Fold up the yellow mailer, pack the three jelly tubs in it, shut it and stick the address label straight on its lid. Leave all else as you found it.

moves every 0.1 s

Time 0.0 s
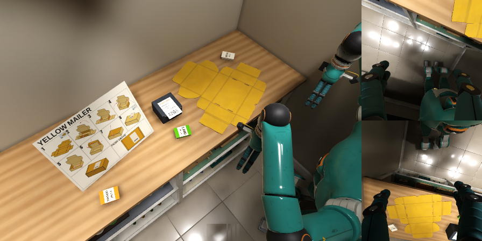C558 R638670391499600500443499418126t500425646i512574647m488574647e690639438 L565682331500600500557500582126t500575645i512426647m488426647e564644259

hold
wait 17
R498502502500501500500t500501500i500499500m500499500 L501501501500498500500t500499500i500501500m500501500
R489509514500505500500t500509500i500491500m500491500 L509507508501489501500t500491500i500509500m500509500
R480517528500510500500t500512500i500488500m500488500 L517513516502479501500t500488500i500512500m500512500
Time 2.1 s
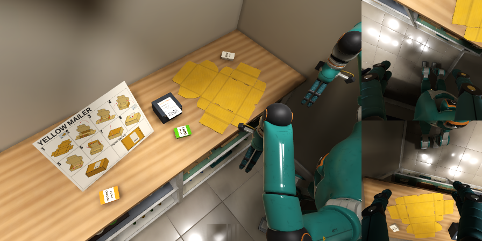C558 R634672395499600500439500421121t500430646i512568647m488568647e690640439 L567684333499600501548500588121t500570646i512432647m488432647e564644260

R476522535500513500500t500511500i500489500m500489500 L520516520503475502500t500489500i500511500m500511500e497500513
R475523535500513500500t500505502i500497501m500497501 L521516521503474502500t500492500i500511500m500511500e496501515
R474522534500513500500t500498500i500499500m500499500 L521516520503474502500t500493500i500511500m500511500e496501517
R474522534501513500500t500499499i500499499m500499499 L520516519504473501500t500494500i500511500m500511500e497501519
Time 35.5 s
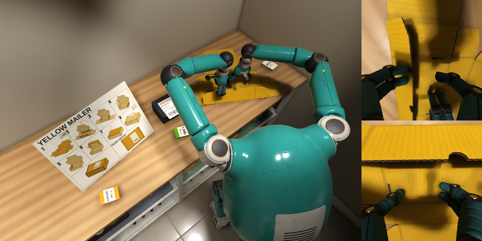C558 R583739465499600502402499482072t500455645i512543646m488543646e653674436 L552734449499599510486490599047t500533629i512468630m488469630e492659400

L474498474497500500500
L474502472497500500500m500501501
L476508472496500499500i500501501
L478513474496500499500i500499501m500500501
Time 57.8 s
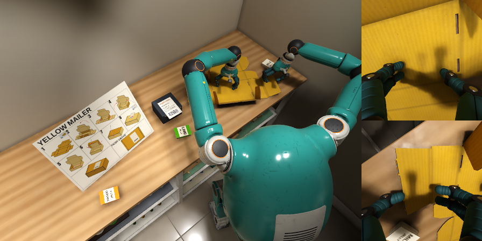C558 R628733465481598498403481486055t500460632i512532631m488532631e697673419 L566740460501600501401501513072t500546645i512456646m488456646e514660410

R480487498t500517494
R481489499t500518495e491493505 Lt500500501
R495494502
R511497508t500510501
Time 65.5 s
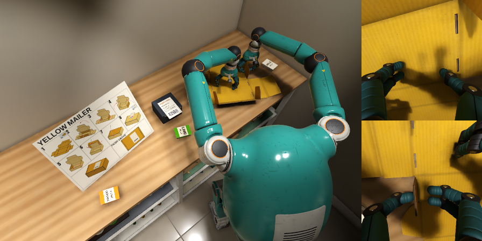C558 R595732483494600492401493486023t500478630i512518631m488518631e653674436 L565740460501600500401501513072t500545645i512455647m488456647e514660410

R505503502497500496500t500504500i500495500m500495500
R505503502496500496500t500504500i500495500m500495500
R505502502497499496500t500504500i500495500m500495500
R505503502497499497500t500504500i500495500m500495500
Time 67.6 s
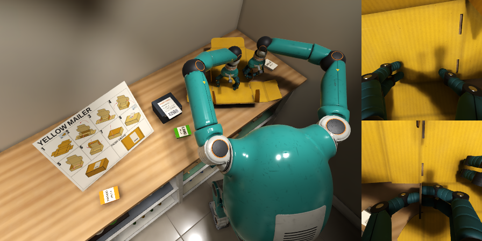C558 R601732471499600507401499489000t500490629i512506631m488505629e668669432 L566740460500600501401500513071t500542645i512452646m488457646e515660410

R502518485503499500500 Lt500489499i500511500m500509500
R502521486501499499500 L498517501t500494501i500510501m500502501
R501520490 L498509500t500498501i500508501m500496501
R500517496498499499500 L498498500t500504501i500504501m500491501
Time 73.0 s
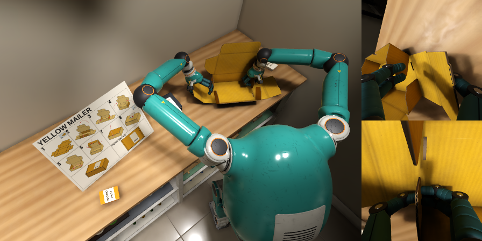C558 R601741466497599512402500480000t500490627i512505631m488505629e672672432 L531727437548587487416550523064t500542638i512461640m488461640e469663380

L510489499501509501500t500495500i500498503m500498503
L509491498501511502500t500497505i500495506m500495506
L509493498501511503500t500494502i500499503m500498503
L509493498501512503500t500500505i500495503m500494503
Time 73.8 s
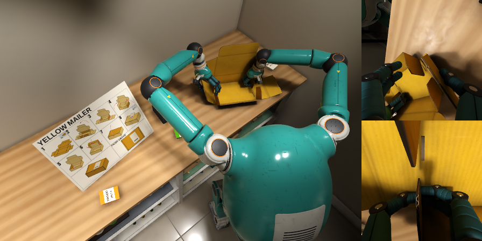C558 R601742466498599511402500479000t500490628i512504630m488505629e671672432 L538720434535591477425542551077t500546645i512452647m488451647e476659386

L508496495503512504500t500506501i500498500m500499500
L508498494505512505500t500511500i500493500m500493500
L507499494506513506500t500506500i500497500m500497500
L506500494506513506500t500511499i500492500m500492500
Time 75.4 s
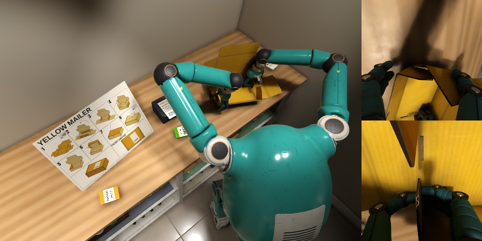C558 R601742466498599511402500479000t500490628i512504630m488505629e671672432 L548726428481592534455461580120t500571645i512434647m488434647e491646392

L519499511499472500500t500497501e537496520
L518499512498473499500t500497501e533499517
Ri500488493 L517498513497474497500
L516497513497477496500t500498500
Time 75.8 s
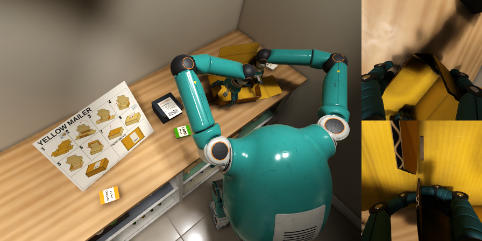C558 R601742466498599511402500479000t500490628i512504630m488505629e671672432 L556725432471593522426464556117t500568646i512434647m488433647e505645399

L515497511497482496500t500498500
L513498508498489497500m500501500
L513500505499495497500
L513501504499498497500t500497501
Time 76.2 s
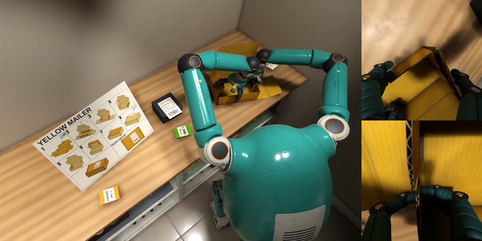C558 R601742466498599511402500479000t500490628i512505630m488505629e671672432 L562724435472595513415469542118t500569645i512434647m488433647e511646402

L513502504499499498500m500501500
L509502502
Lt500494502m500501500
L501501501500501499500t500493502
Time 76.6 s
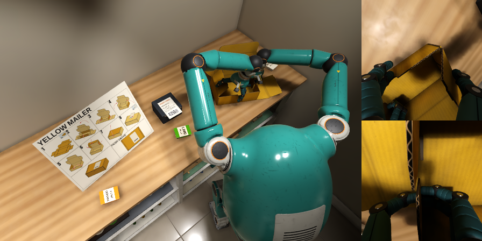C558 R601742466498599511402500479000t500490628i512505630m488505630e671672432 L565724435473596512414471541119t500571645i512434647m488434646e513647404

hold
L502501501t500492502
R501508499 L509503501499499497500t500491502
R501509499t500517489i500489494m500485490 L516504502497497494500
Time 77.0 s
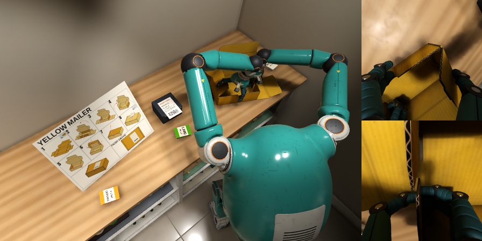C558 R601742466498599511402500479000t500490628i512505630m488505629e671672432 L565724435474596512413471540119t500570645i512434647m488434646e514647404

R501510499 L517505503497498492500t500490502
R500511499 L514506504497499491500t500489503
L511507503496500490500t500487503
Rt500517490i500486491m500487492 L510509503495500489500t500486504
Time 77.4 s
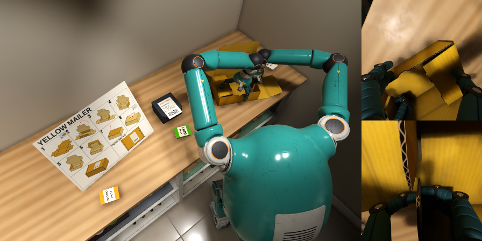C558 R601742466498599511402500480000t500490627i512505630m488505629e671672432 L572726436484599507409483537120t500571644i512434647m488434646e514650405

L507510502495499488500t500486504
L504511501495498488500t500486503
L500511500495497488500
L497509499496497488500t500496501m500501501
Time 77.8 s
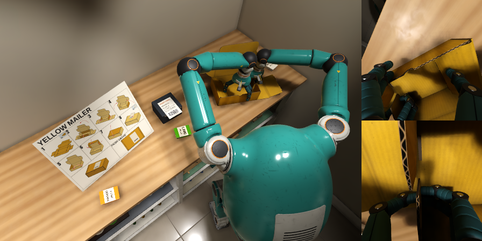C558 R601742466498599511402500480000t500490627i512505630m488505629e671672432 L575729436499600500406499535107t500558647i512434647m488434646e508655406

L494508498496497490500t500501500
L493507498496497491500t500504500
L492507498497497492500t500506499
L490506497498497494500t500507498
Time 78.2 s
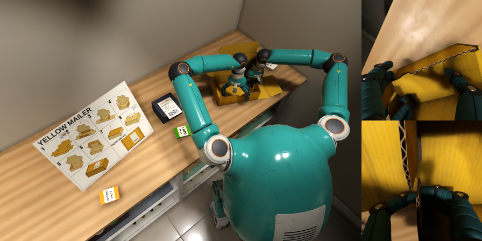C558 R601742466498599511402500480000t500490627i512505630m488505629e671672432 L573731435512599496406513530108t500559648i512434647m488433647e500659404

L488505497498497495500t500508498
L488504497498498496500t500508498
L491503498499499498500t500508498
Lt500508498
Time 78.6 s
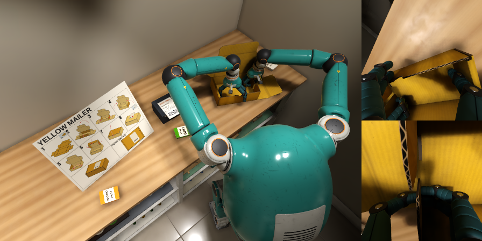C558 R601742466497599511402500480000t500490627i512505630m488505629e671672432 L570732434518598495406519528112t500563646i512434647m488434647e494661402

R501511499 Lt500508498m500501500
Lt500509498
L496503499500501500500t500509497
L496504492501511502500m500499500e500497499
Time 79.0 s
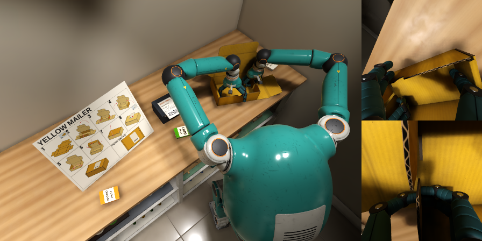C558 R601742466497599511402500479000t500490627i512505630m488505629e671672432 L570732433517598495407518531115t500567646i512434647m488435647e494661402

L495505485502522504500t500508497
L492505482502528505500
L490505483503530506500t500500499i500502500m500502500
L490504487504525505500t500492502i500504501m500504501
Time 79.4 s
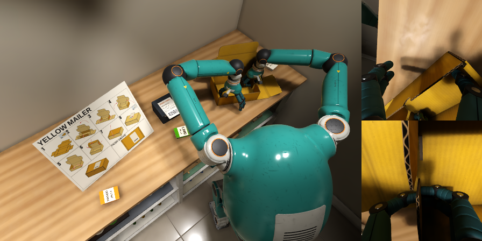C558 R601742466497599511402500479000t500490627i512505630m488505629e671672432 L567734426507600494426510566117t500569645i512435647m488435647e495660402

L491503492503519504500t500483503i500510502m500510502
L493503496502513503500t500473503i500518503m500517503
L495503499502508502500t500474501i500519502m500519502
L496502500502505501500t500476499i500519501m500518501
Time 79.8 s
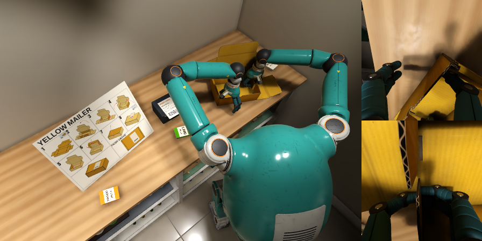C558 R601742466497599511402500479000t500490627i512505630m488505629e671672432 L564735424503600496438505578078t500545648i512450649m488449650e494660402

L496502501501504501500t500484498i500514499m500514499
L497502502501504501500t500487496i500513497m500513497
L497502502501504501500t500522498i500487497m500488497
L497501501501504501500t500529498
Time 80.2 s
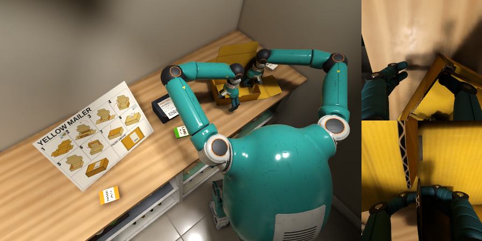C558 R601742466497599511402500479000t500490627i512505630m488505629e671672432 L563735424501600499443502582063t500539646i512458647m488458648e494660401

L496501502501504501500t500527498i500489499m500489499
L496502503501504501500t500518497i500496499m500496499
L496502503500504500500t500502500i500502500m500503500
L496502502500504500500t500489501i500503500
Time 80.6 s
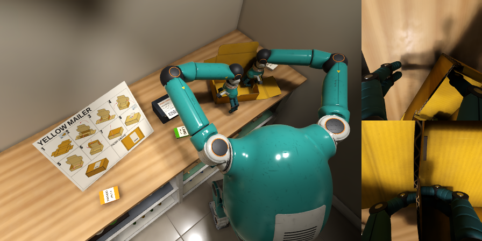C558 R601742466497599511402500479000t500490627i512505630m488505629e671672432 L562736425501600500449501586088t500557644i512451647m488451647e493661401

L496502503500504500500t500479501i500509500m500508500
L496503502500504501500t500472498i500516499m500515499
L497502503500504500500t500474497i500517499m500517499
L497502503500504500500t500476495i500518498m500518498
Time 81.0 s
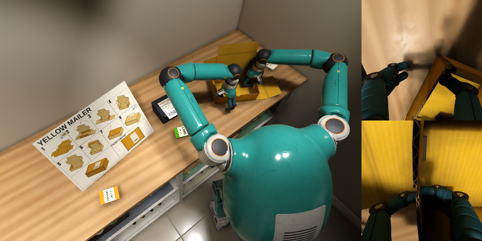C558 R601742466497599511402500479000t500490627i512505630m488505629e671672432 L560736426500600500454500589044t500528644i512467646m488466646e492661401

L497501503500504500500t500487495
L497502502500504500500t500489494i500510498m500510498
L497503502500504500500t500495496i500504499m500504499e499500499
L497504502500504500500t500496497i500503499m500503499e500498499
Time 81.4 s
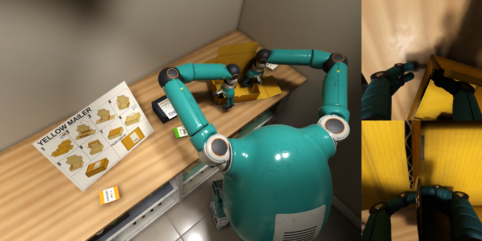C558 R601742466497599511402500479000t500490627i512505630m488505629e671672432 L559737427500600500460500592023t500518639i512478644m488477644e491662400

L497504503500504500500t500499499i500500499m500500499
L497505503499504500500t500499500i500501500m500501500
L497506503499505500500t500501500i500499500m500499500
L497505503500507500500t500500501i500500501m500500501
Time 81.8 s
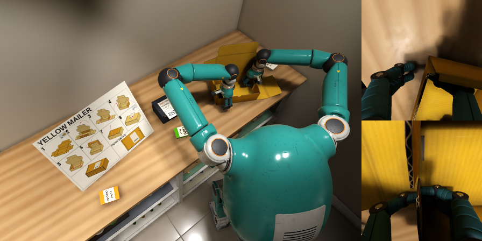C558 R601742466497599511402500479000t500490627i512505630m488505629e671672432 L558739428500600500467500594021t500516637i512478644m488477644e491662400

L496503503501510500500t500498498i500503498m500503499
L495502502501516500500t500497497i500504497m500504498
L493502500501523500500
L492501499502529501500t500499498i500501498
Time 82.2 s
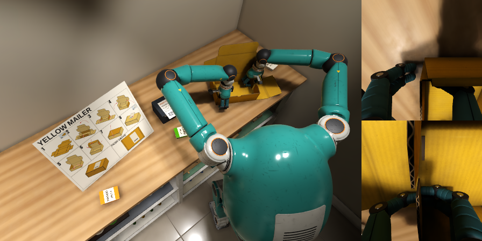C558 R601742466497599511402500479000t500490627i512505630m488505629e671672432 L556740428500600501489499599016t500514635i512482641m488481643e489664400

L492501499503532502500
L491501501504532503500t500524503i500488490m500488491
L491502502505531503500t500524495e493497494
L492502503507531504500t500524493i500489492m500487492
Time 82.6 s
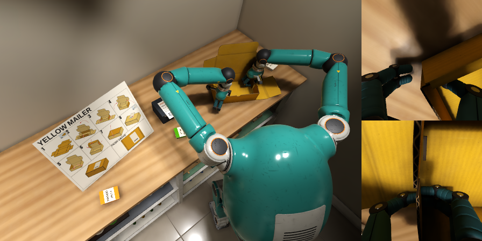C558 R601742466497599511402500479000t500490627i512505630m488505629e671672432 L552740428498600507536494593038t500530636i512475633m488474636e486664398

L493502504508531505500t500514493m500495495
L494501506509530506500t500509498
L494501508510529508500t500504502
L495500509512528509500t500498502
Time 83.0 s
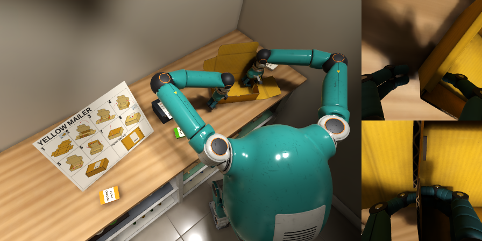C558 R601742466497599511402500479000t500490627i512505630m488505629e671672432 L549740431495597524577488562058t500545631i512470631m488470631e483664396

L496500510513526510500t500493501
L497499511515524512500t500491500e503495500
L497498512517522513500t500493501m500501500e505494501
L497498513516517512500t500491499i500503499m500503499
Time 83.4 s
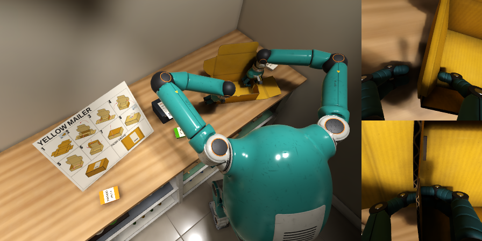C558 R601742466497599511402500479000t500490627i512505630m488505629e671672432 L548739435491589545594492533051t500538632i512469631m488470631e484663396

L497498514513511509500
L497499517509507507500t500494498m500503499
L497500519507505505500t500496498i500502500
L497501519506502503500t500496498i500502500m500502500
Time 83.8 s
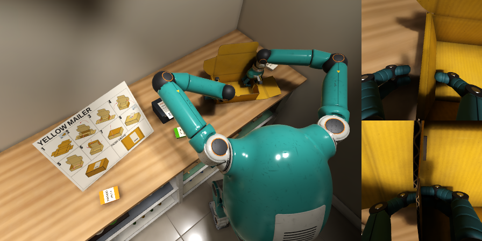C558 R601742466497599511402500479000t500490627i512505630m488505629e671672432 L547738443489579561598500519042t500532630i512473630m488473630e485663397

L497501518505501502500t500496498i500503500m500503500
L498500516504500501500t500494498i500505499m500505499
L498500514503500500500t500493498m500505499
L498500512502500500500t500493498i500504499m500505499
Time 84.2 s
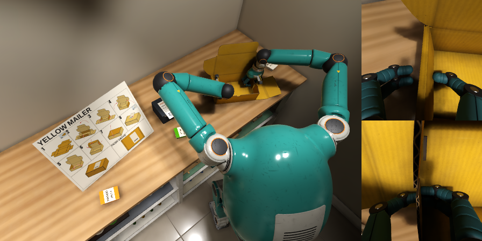C558 R601742466497599511402500479000t500490627i512505630m488505629e671672432 L546738450488575565598500518033t500527628i512477629m488478629e486665398

L498500510t500494498i500504499m500504499
L499501507501499500500t500494498i500504499m500504499
L499501504t500494499i500505500m500504500
L499500502500500500500t500493499i500505500m500504500
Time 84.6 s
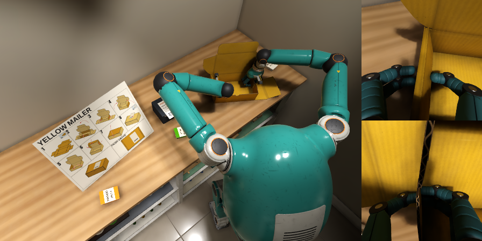C558 R601742466497599511402500479000t500490627i512505630m488505629e671672432 L546738452488574566598500519024t500523627i512482628m488482629e486666398

L499500502t500493498i500505499m500505499
L499500502t500492498i500505499m500505499
L499500502t500491497i500505499m500506499
L499500502t500491497i500505499m500506499
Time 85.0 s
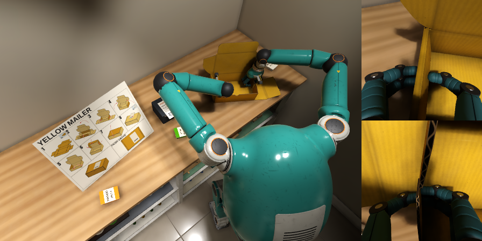C558 R601742466497599511402500479000t500490627i512505630m488505629e671672432 L546738452488574566598500518015t500519628i512487628m488486629e486666398

L499500502t500490496i500505499m500507498e503496500
L500500503t500490495i500506498m500508497
Lt500489495i500507498m500509497
L500500503i500507498m500510497
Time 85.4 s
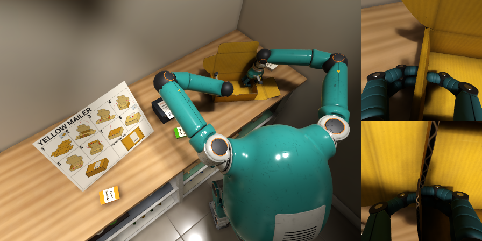C558 R601742466498599511402500479000t500490627i512505630m488505629e671672432 L546737453488574566598500518011t500516628i512488628m488487629e486664398

Lt500489494i500508497m500510496
Lt500488493i500509497m500511495
Lt500487493m500512495
hold
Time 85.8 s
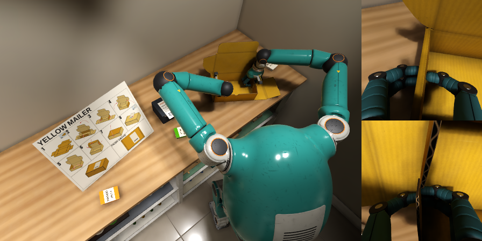C558 R601742466498599511402500479000t500490627i512505630m488505629e671672432 L545737453488574566598500518009t500515629i512489629m488488630e486664398

L502500502t500487492i500510496m500513494
L502500501
L503500497500500500500t500486491i500511495
L504500493500501500500t500486490i500511494m500514493
L505500490
